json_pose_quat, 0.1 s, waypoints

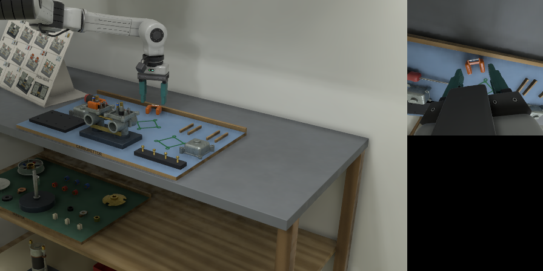R 865 4 60, 0 0 -100, 36 -93 0, 60. Base. Camera -581 -1080 705, 78 48 -39, 53 -85 2
{"arm": {"position": [0.865, 0.004, 0.060], "rotation": [0.001, -0.983, -0.185, 0.002], "gripper": 0.060}, "base": [0.000, 0.000, 0.000]}

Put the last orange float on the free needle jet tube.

{"arm": {"position": [0.867, 0.004, 0.059], "rotation": [0.001, -0.981, -0.193, 0.002]}, "base": [0.000, 0.001, 0.000]}
